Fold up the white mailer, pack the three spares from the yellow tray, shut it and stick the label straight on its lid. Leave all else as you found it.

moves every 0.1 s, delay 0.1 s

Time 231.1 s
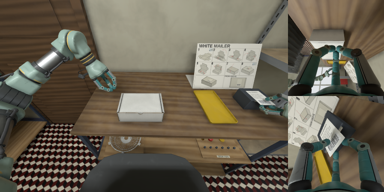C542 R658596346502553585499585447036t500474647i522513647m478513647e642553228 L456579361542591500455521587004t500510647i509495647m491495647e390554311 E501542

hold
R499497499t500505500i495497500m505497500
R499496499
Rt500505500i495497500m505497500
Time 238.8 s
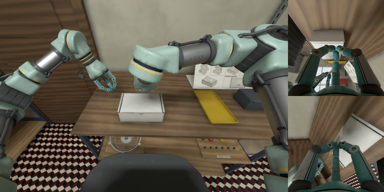C542 R499569349496574567498567426000t500491647i506503646m495503646e571522319 L456580361542591500455521587004t500510647i509495647m491495647e391554311 E501542

hold
R501501498500499501500
R501500499
hold
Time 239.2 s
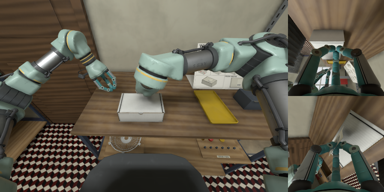C542 R499571349493574567498567426000t500491647i506503646m495503646e573524319 L456580361542591500455521587004t500510647i509495647m491495647e391554311 E501542

hold
R501501499 L513499500
R501504499e500500500 L525500500
R501506498e500497499 L536501500
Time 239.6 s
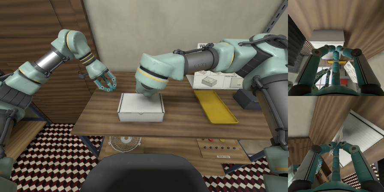C542 R499572349493574567498567426000t500491647i506503646m495503646e573524319 L457580361542591500455521587004t500510647i509495647m491495647e391554311 E501542

R501505497e499496499 L539501500
R501506492e498499500 L539501500
R501508487 L539501501
R501512484 L538502501
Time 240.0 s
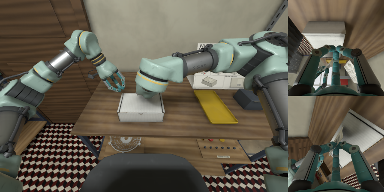C542 R499574348493574567498567426000t500491647i506503646m495503646e572523319 L469580362542591500455521587004t500510647i509495647m491495647e399554316 E501542

R501516483 L538503501
R500520484e493505503 L538504500
R500522485e493503503 L538506499
R500522488e492504503 L537508498
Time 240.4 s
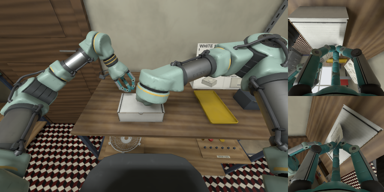C542 R499580343493574567498567426000t500491647i506503646m495503646e570524320 L483582362542591499455521587004t500510647i509495647m491495647e410556321 E501542

R501522490e494508504 L536510498
R501520493e496510504 L536512498
R500517495e496507503 L534514498
R500510497 L524516498
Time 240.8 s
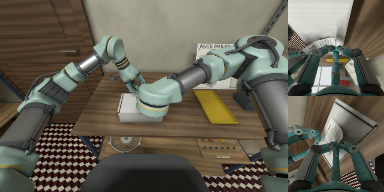C542 R499588340493574567498567426000t500491647i506503646m495503646e567526321 L495586362542591500455521587004t500510647i509495647m491495647e418559324 E501542

L513517498
R500500499 L504516498
L501514498
L500509498
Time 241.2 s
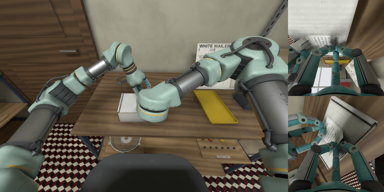C542 R499590340492574567498567426000t500491647i506503646m495503646e567526321 L499592362542591500455521587004t500509647i509495647m491495647e420562324 E501542

hold
Lt500502501
Lt500503501
hold
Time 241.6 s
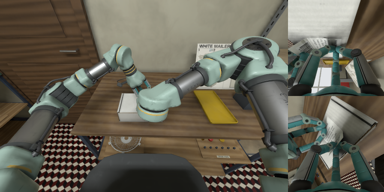C542 R499590340493574567498567426000t500491647i506503646m495503646e567526321 L499592362543590500455521587002t500508646i508495646m491495647e420563324 E501542

Lt500504502i502500501
Rt500506497i493497496m507496496
Rt500499500i499500500m501500500 Lt500505503
Rt500498500i501501500m499501500
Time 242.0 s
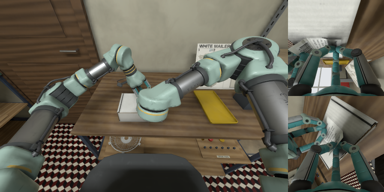C542 R499590340493574567498567426000t500491647i506503646m495503646e567526321 L499592362543590500455521587002t500508645i507495646m491495647e420563324 E501542

Rt500497500i502501500m497501500 Li503500502
Rt500497499i503501499m496502499 Lt500506503
Rt500493500i506504500m490505500
Ri506504500m488506500 Lt500507503i504500502
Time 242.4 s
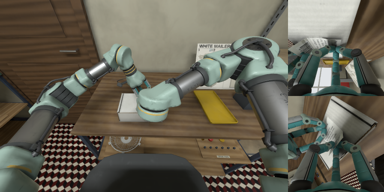C542 R499590340493574567498567426005t500487646i509505646m494504646e567526321 L499592362543590500455521587002t500508646i507495646m491495647e420563324 E501542

Ri506504500m487506501
Rt500499500i503502500m487505502
Rm488503503
Lt500507504
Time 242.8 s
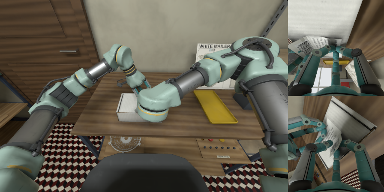C542 R500590340493574567498567426019t500482647i515509646m486510645e567526321 L499592362542591500455521587003t500509646i508495646m491495647e420563324 E501542

Rm490501503 Li504499502
R498498497 Lt500508504
R499498494 Li505499502
R498498489m491500503
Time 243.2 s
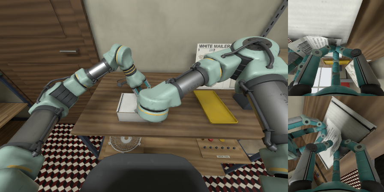C542 R500590340493574567498567426021t500482647i515509646m484511646e567526321 L499592362542591500455521587003t500508646i508495647m491495647e420563324 E501542

R498497485e493492499 Lt500509504
R498495478m496499502e488483496
R500493471m505499499e485480495 Lt500509504i505500501
R501493472m507499498 Lt500510504
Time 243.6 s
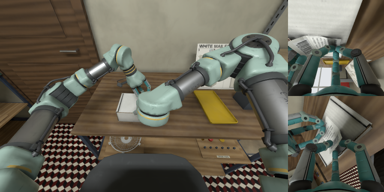C542 R499589335492573567498567426025t500482647i515509646m477510649e563521320 L499592362543590500455521587003t500509646i508495647m491495647e420563324 E501542

R501495481m506499498
hold
hold
Lt500510504
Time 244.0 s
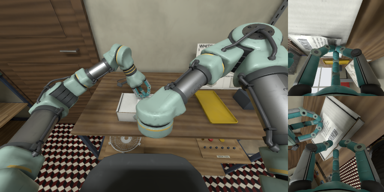C541 R499588329492574567498567426021t500482647i515509646m484509647e561519320 L499592362543590500455521587004t500509646i510495646m491495647e420563324 E501542

Lt500511504i503500502
R501496500 Lt500515503i507498501m497498499
R504480506496500499500 L500501500t500525502i515493501m489494500
R510464513492500499500 L500496500t500533501i523488500m485491500
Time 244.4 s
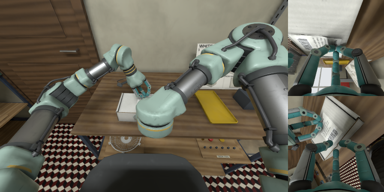C541 R500586329493574567498567425020t500482647i515509646m484509647e562518320 L499592362543590500456521587011t500514645i512494646m488493646e420563324 E501542

R524460520488500499500 L500490501t500533501i523488500
R539467523486500499500 L500487500500500501500t500525500i517491499
R552476521485500500500 L501488497500500506500t500507501i503497500
R559480517486499501500 L501490493500500512500t500488501i494502501
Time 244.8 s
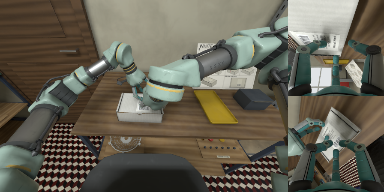C542 R510575336494584555499555416020t500482647i515509646m484509647e582516313 L499589362541591500455520587058t500546646i534482646m476486647e421559324 E501542

R562482514487499502500 L501494491500500517500t500483501i491504501
R562484514488499502500 L501496491500500519500
R561484515488500501500 L501498491500500519500t500494499
R557484515488500500500 L500498492500500519500
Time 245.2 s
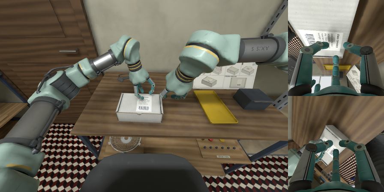C542 R530570341492591542499542409020t500482647i515509646m484509647e603519302 L499588359522598500452511587042t500529647i525486647m476486647e427550326 E501542

R541487511491500500500 L500499491500500519500i499500500
L500499492500500518500
L500505493500500513500
L499511496
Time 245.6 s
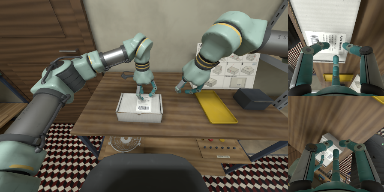C542 R541568343491594534499534406020t500482647i515509646m484509647e610520297 L498588357502600500451501587040t500528646i524486647m476486647e435542327 E501542

L499515498
L499514499
L499509499
L499503498
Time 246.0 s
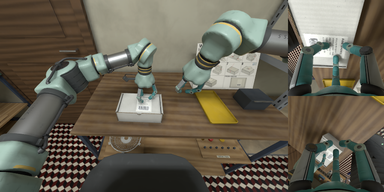C542 R541568343492594534499534406020t500482647i515509646m484509647e610520297 L499592357500600500451500587040t500528646i524486647m476486647e436544327 E501542

L499498498
L499492495t500500501
L499490478e493501499
L499491461e488505499
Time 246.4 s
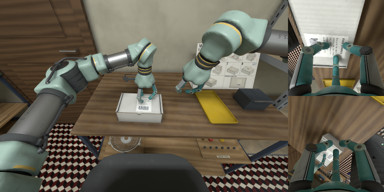C542 R541568343492594534499534406020t500482647i515509646m484509647e610520297 L499592356500600500451500587041t500528647i524486647m476486647e435543327 E501542

L498498462
L498505476
L499510490
L500511497
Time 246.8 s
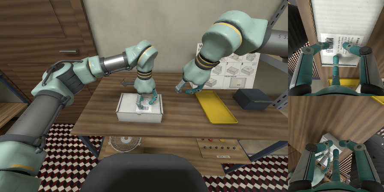C542 R541568343492594534499534406020t500482647i515509646m484509647e610520297 L498592346500600500451500587040t500528647i524486647m476486647e432546327 E501542

hold
L499505499
hold
hold
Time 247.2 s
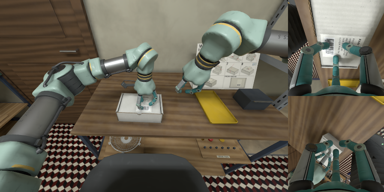C542 R541568344492594534499534406020t500482647i515509646m484509647e610520297 L498593346500600501450499587040t500527646i524486647m476486647e432547327 E501542

hold
hold
Lt500501500m500501500
R498499500
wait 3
R499499499 Lt500501501
hold
Rt500496500i504502500m497502500 L499503499t500506502i504497500m495498501
Rt500487500i511506500m489506500 L499497499t500513501i509495500m489495500
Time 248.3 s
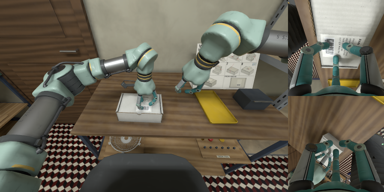C542 R540568344492594534499534406021t500482647i515509646m484509647e610520298 L498593346500600501450499587040t500528646i524486647m476486646e432547327 E501542

Rt500481500i517510500m484510500 L499487499t500515501m488494500
L496467499t500514501i505497500m489494500
Rm492505500 L491448498500500499500t500503500m498498500
L474445497500500498500t500497500m502500500
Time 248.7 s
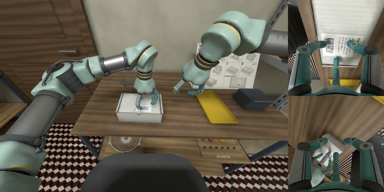C542 R540568343492594534499534406056t500463647i531518646m469518647e610520297 L498588346500600500451500587065t500543647i533481647m464480647e431541326 E501542

L456453496500500497500m503501500
L440466496500500496500t500497500
L432474495500500495500
L428480495500500495500e435499476
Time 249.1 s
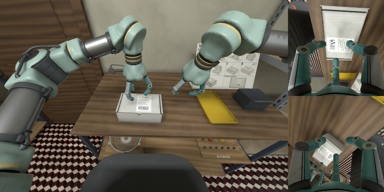C542 R540568343492593534499534406060t500462647i533519646m468519647e610520297 L484573345503600500451502587061t500539647i533481647m466481647e415533322 E501542

L432482495500501495500
L451487496
hold
hold
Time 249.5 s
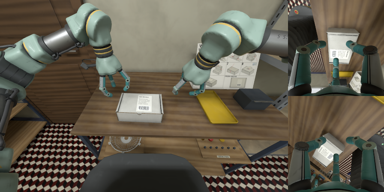C542 R541567343492594534499534406060t500462647i533519646m468519647e611520297 L464568344509600500451504587061t500539647i533481647m467481647e400533315 E501542

hold
L500499499
hold
hold
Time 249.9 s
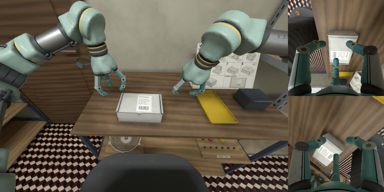C542 R541568343492594534499534406060t500462647i533519646m468519647e610520297 L463567344509600500452504587061t500539647i533481647m467481647e399533314 E501542

hold
R500498498
hold
hold
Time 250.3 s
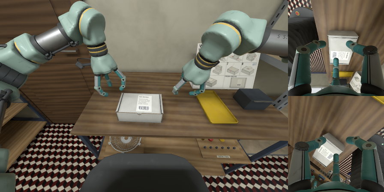C542 R541567343492594534499534406060t500462647i533519646m468519647e610520297 L463567344509600500451504587061t500538647i533481647m467481647e399532314 E501542

R500499498
hold
hold
hold
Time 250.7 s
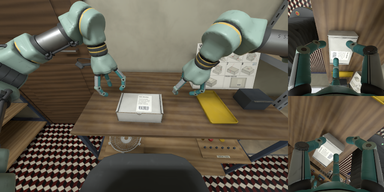C542 R541567343492594534499534406060t500462647i533519646m468519647e610520297 L463567344509600500451504587061t500538647i533481647m467481647e399532314 E501542

done
